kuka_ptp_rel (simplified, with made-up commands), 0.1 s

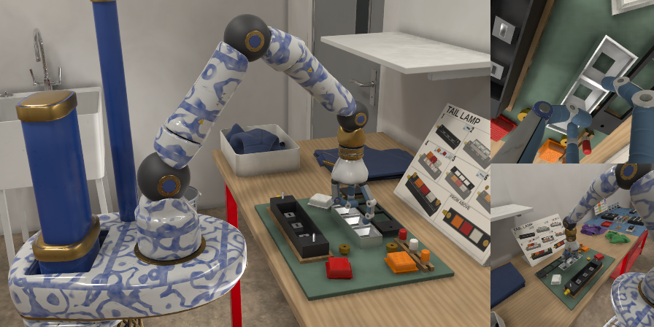R joints -19 29 1 105 0 46 7, 486 155 67, -1 0 -100, 97 23 -1, 66, tips 0 18 120, 45 27 147, -45 27 147. Torso joints 541. Base. Camera 243 -1056 676, -1 93 -36, 100 0 -3

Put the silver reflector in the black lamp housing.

PTP_REL {A1 -0.03, A2 0.58, A3 0.01, A4 0.27, A5 -0.02, A6 -0.85, A7 0.05}
GRIP(65.6)
